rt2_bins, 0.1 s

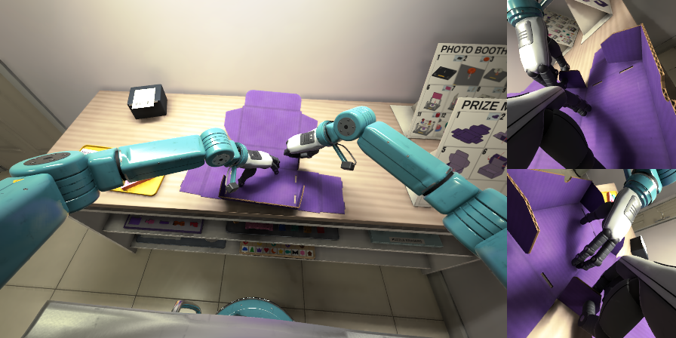R 580 -101 50, 34 -8 -94, 6 100 -7, 0, tips 18 37 107, 19 50 107, 7 46 64. L 514 17 14, 8 1 -100, -49 87 -4, 96, tips 15 15 121, 21 -106 124, 7 -107 125. Base. Head 5 54. Camera 149 6 563, 58 5 -81, 8 -100 0

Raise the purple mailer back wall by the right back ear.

0 122 128 127 128 128 128 255 128 128 128 128 128 128 128 128 128 127 128 130 128 128 128 12 128 128 128 128 128 128 128 128 128 128 128 128 128 128
